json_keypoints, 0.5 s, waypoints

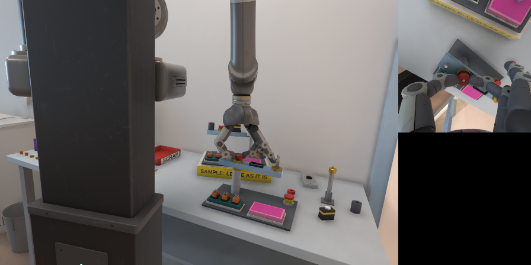R 296 -244 134, 1 -3 -100, 37 -93 3, 20, tips 0 -24 158, 30 96 175, 0 19 159, -30 108 171. Base. Camera -499 -290 385, 95 22 -21, 23 -97 4
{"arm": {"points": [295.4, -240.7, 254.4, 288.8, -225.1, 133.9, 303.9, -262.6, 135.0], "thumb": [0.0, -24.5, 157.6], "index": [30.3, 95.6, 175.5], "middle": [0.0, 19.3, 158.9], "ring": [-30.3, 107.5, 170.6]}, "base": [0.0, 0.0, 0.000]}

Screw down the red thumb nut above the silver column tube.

{"arm": {"points": [294.6, -241.1, 254.3, 276.4, -232.0, 133.7, 318.6, -253.6, 135.0], "thumb": [0.0, -28.9, 157.7], "index": [30.3, 95.2, 175.6], "middle": [0.0, 21.3, 158.9], "ring": [-30.3, 107.9, 169.7]}, "base": [0.2, 0.0, 0.000]}
